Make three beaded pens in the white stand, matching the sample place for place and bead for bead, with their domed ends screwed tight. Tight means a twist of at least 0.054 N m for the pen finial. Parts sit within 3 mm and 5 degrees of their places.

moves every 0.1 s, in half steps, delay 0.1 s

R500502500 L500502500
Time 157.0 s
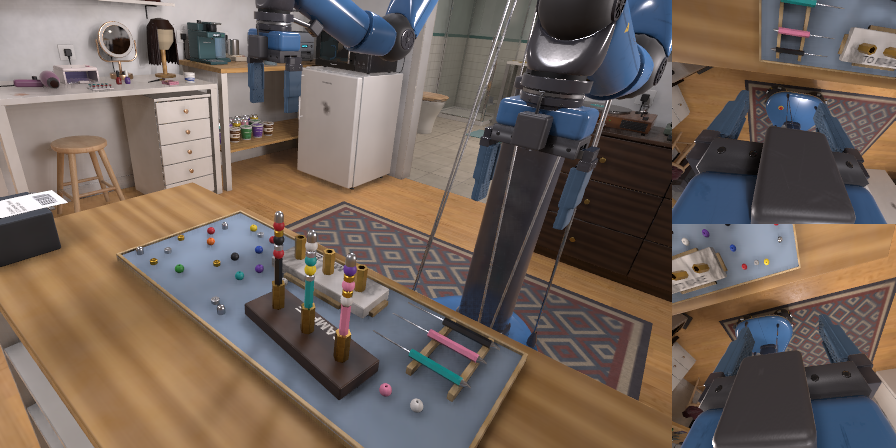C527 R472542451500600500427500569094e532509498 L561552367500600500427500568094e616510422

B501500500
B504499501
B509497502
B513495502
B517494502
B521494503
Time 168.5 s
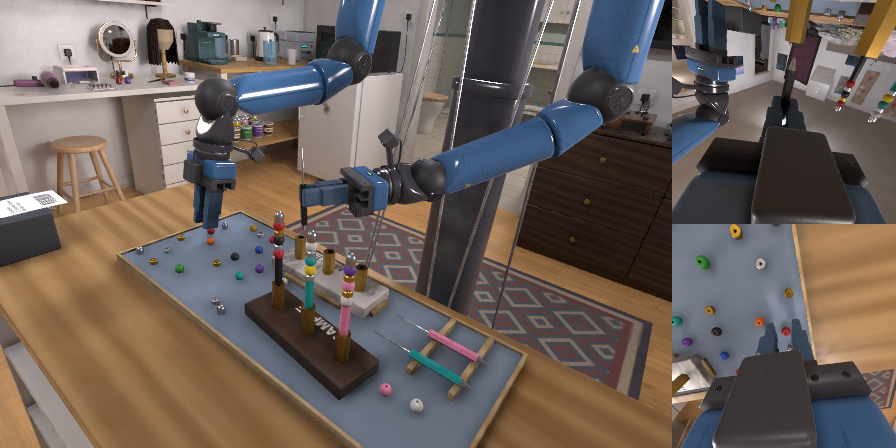C527 R443594424488598487427500569023e509521486 L490566401406504465535498406011e614522428

L501514504
L503508503501500501500
hold
L501500501
hold
hold
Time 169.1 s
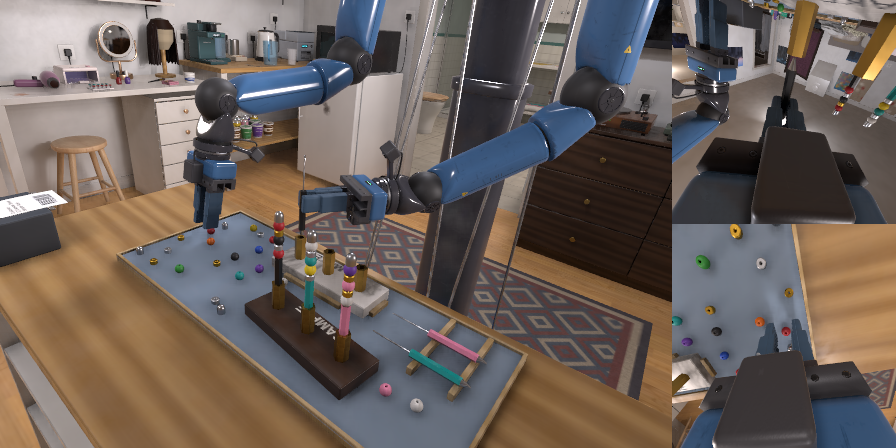C527 R443594424488598487427500569023e509521486 L490569401406500465535500406011e611522428

R501510501 L500506500
R500520503 L499512499
R500522503 L500516500
R501518501500500500489 L501518501
R501510501 L501518501
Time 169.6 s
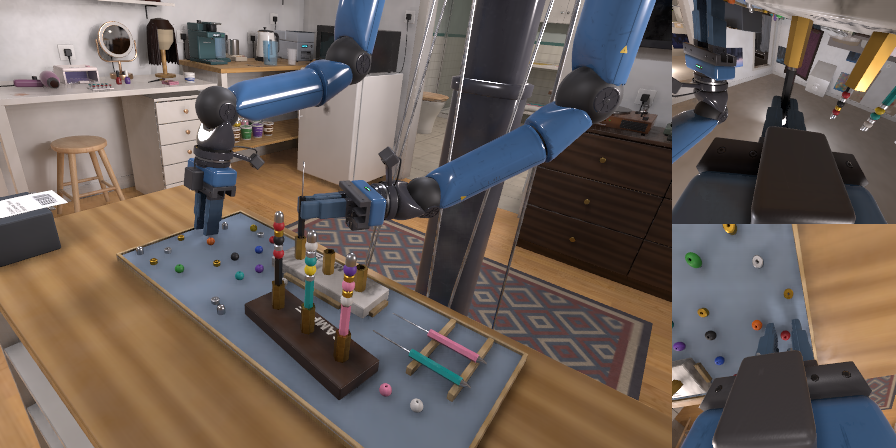C527 R443598424488598487427500569023e508521485 L490572401406500465535500406011e609522428

L501520501
L501530501
L501530501
L501522501
L501514501
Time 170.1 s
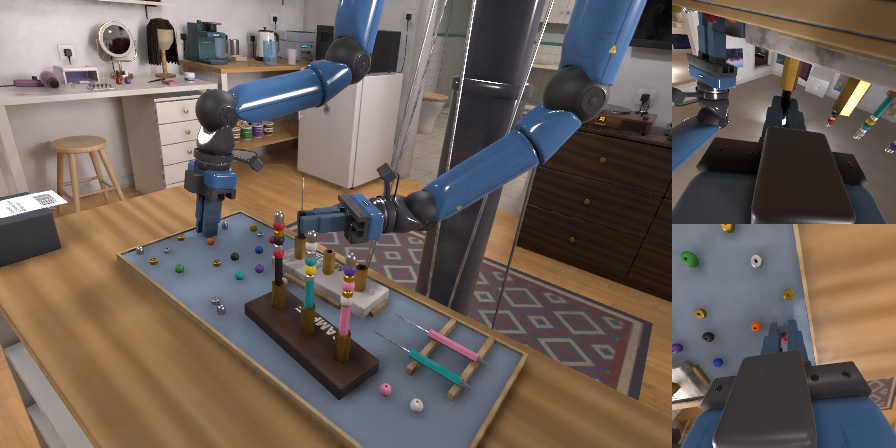C527 R443599424488598487427500569013e508521485 L490578401406500465535500406011e603522427

hold
hold
hold
L501502501499500499512
hold
hold
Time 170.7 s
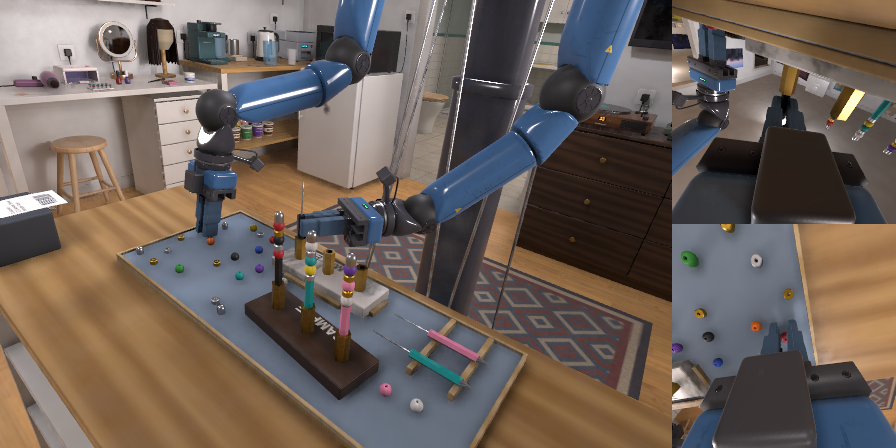C527 R443599425488598487427500569014e508521485 L490579401406499465535500406011e601522427

hold
R501496501 L501500501
R501486501 L511498506
R504474501500502500500 L525498512500500497500
R516452496501506501500 L541502513499500487500
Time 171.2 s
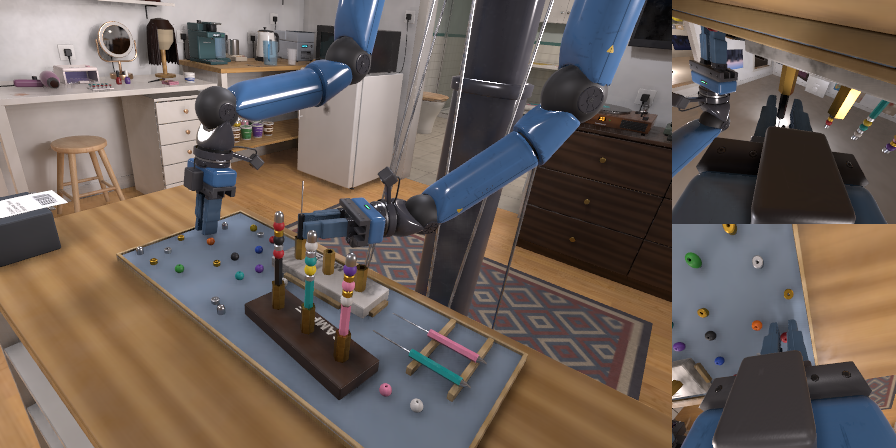C527 R443597424488598487428500569014e508521485 L491580401406500465535500406023e602522427

R529434486503508503500 L551504512495502477500
R548432475503510503500 L551504509493504470500
R566436467503510503500 L547504505494504465500
R576440463501510501500 L544504496495508463500
R574442462503510500500 L544504491496510465500
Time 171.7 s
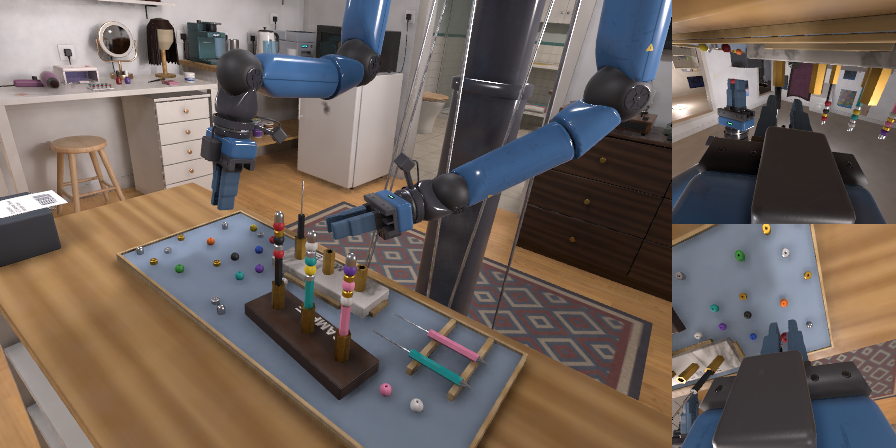C527 R455580418484598491434496575014e513522488 L504581403408523468530487406023e621521429

R574442462503510500500 L546506481498512466500
R576440460501510501500 L547506471498518469500
R576440460503510503500 L549508464498520469500
R576442460504510501500 L549508464498520469500
R570448466503508500500 L549510464499520470500
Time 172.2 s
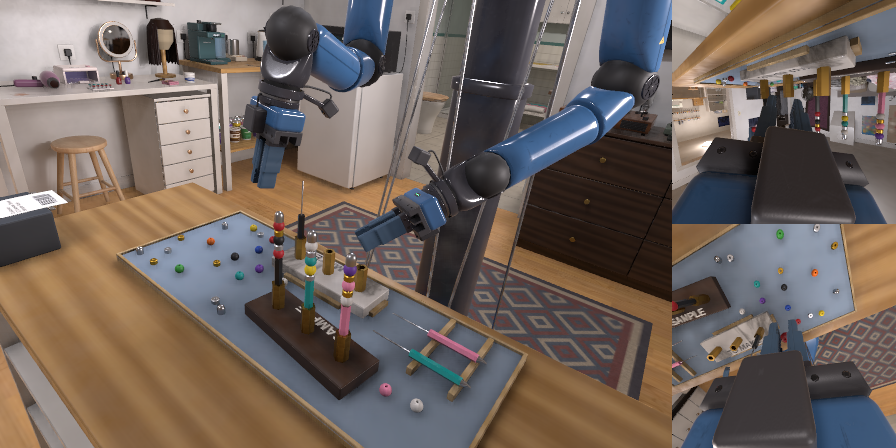C527 R475564407481598495441493581014e516522485 L517583395416550480510478403023e630517440

R560454470503508500500 L549512461501522469500
R546466475 L542510457498522469500
R533478482500504500500 L536510454498522469500
R518496493500504500500 L530508451498522469500
R507510499500504500500 L525508448496522467500
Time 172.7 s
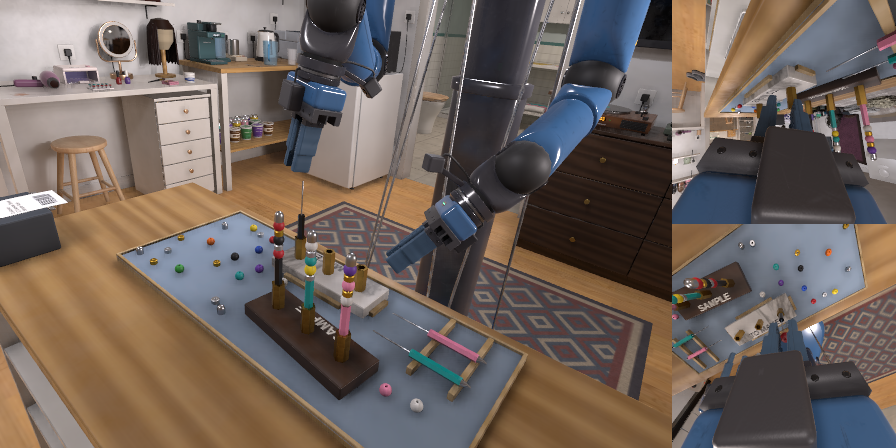C527 R488554400480598498446491584014e516520478 L528585383431572496483477404023e620519446

R501516501 L518508444496520467500
R501516501 L512506441496518467500
L508506439493518467500
R501502501 L507506438493516467500
L505504439495516466500
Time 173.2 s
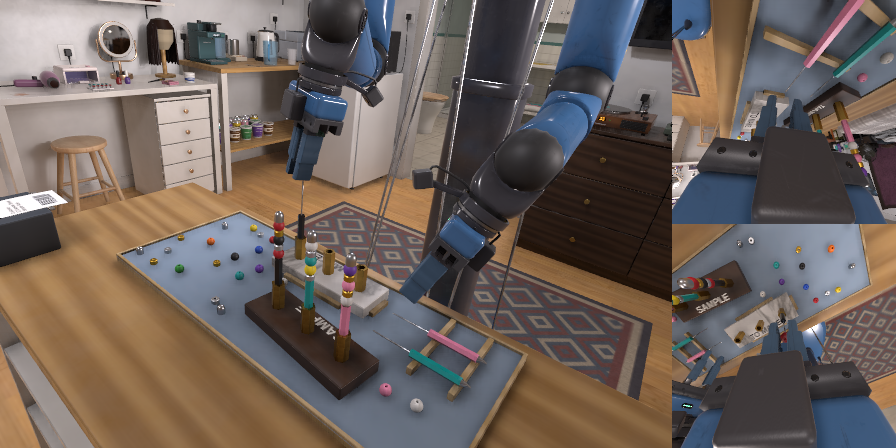C527 R489557400480598498448491585014e517520478 L533587367456590502459482410023e607522432

L507502441495516466500
L508504439493516467500
L507506441493516467500
L506508449495516469500
L506512460493514473500
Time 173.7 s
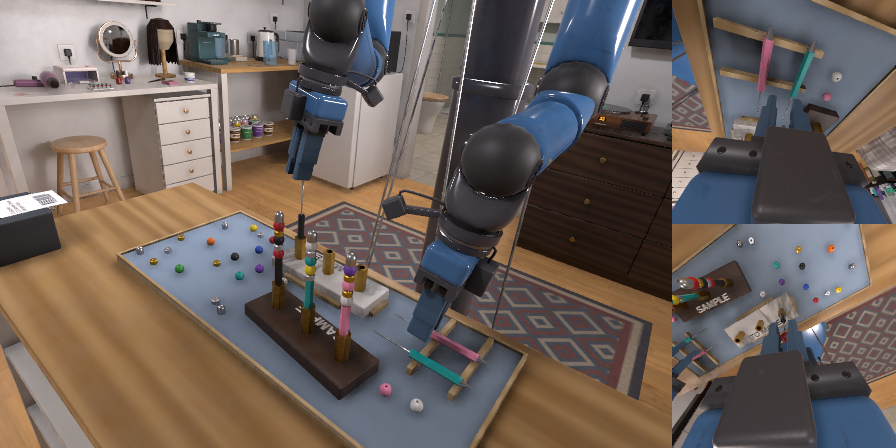C527 R489557400480598498448491585014e517520478 L534589350486599502442494419023e593521414

L503514477495510480500
L502514493496506487500
hold
hold
R501500501 L501500501500500500500
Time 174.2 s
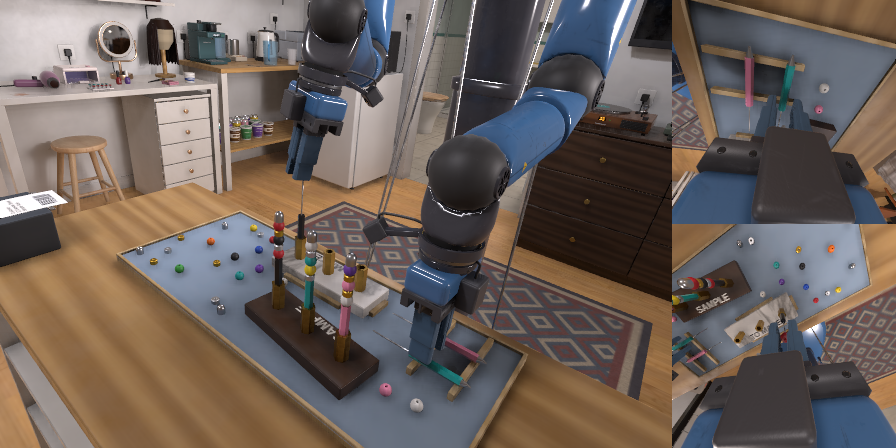C527 R489557400481598498448491585014e517520478 L535592345500600499436499423023e586518407

hold
hold
hold
R501502501 L501510501
R500506503 L501520504
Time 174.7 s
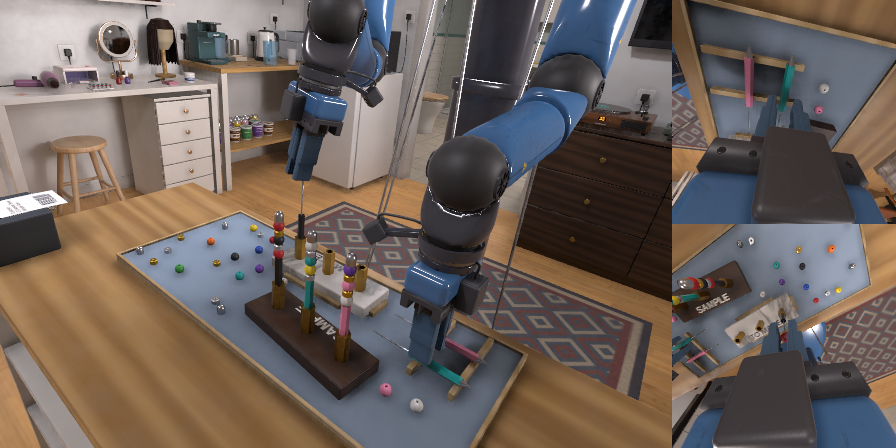C527 R489558400481598498448491585014e517520478 L535592345500600500436500423023e586518407

R500508503 L500522503
R500508503 L500520500500502500486
R499508501
R500508500 L501502501
R501504501 L503500503
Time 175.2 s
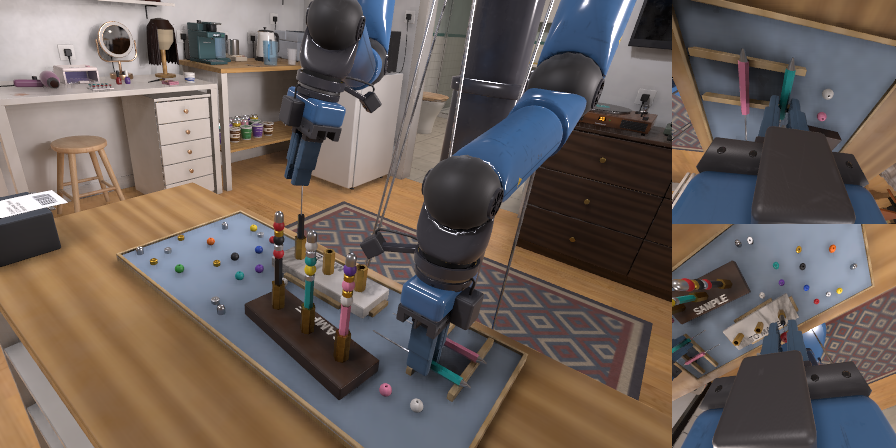C527 R488560400481598498448491585014e517521478 L534597345500600500435500424011e585518406

hold
hold
L501500501500500500497
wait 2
R501508501
R501518501
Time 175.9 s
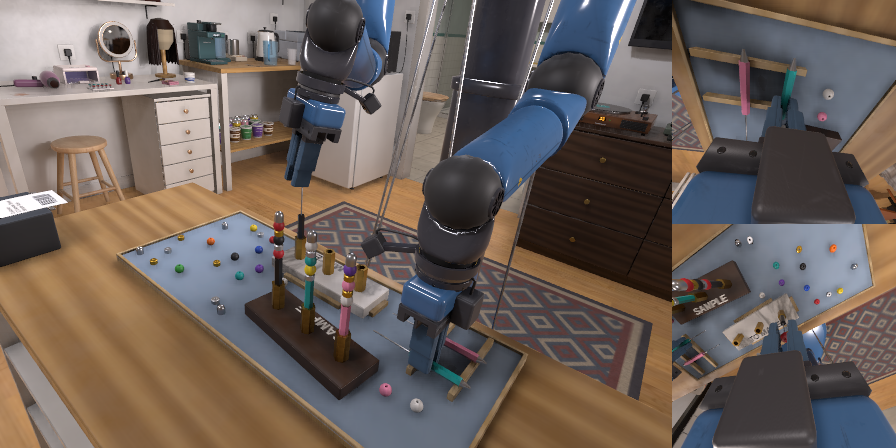C527 R488560400480598498448491585014e517521478 L535597345500600500435500424011e585518406

R501532501
R501544501
R503548503
R503542503500500500500
R501528501
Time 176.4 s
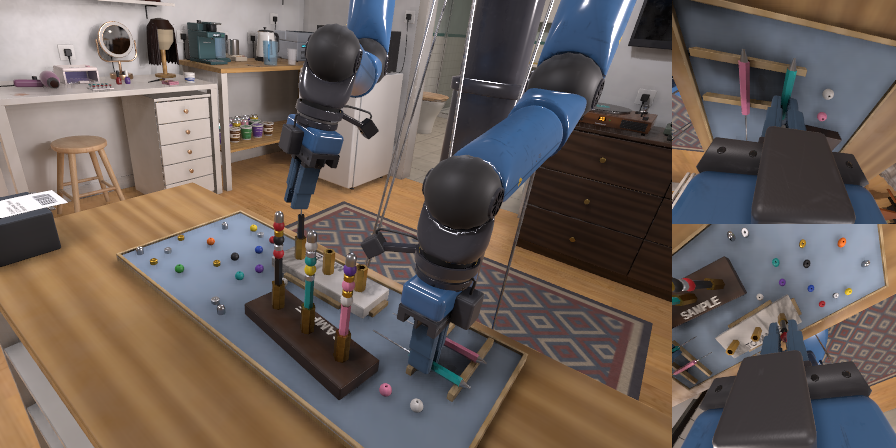C527 R488571400481598498448491585014e517521480 L535597345500600500435500424011e585518406

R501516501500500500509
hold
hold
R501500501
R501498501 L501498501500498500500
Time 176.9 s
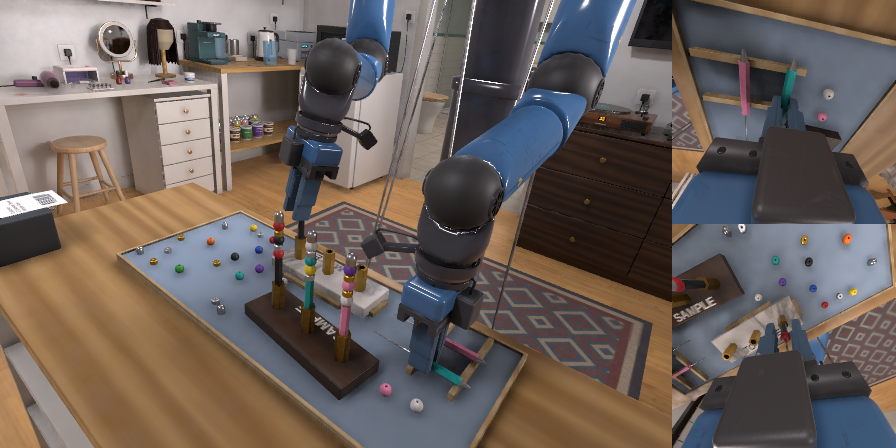C527 R488574400481598498448491585023e517521480 L535597345500600500435500424011e585518406

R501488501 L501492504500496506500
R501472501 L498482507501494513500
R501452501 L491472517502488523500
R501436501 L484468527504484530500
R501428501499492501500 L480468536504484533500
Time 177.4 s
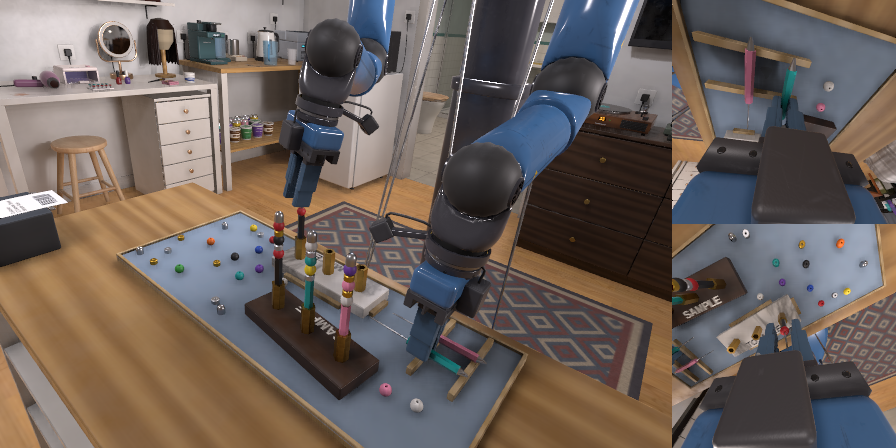C527 R488566400481598498448491585023e517521480 L533592348487599501442493419011e589519409

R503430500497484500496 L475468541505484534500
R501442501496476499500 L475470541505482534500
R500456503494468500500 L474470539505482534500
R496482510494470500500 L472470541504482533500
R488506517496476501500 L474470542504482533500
